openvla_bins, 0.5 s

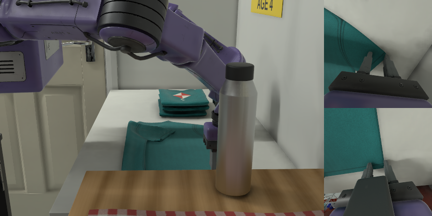R 146 155 860, 0 95 30, 100 -2 6, 34. L 211 58 1168, 0 96 29, 100 -2 5, 34. Base. Camera 425, 0 -95 -30

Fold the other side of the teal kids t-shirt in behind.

128 130 129 128 128 128 92 128 130 129 128 128 128 92 128 128 128
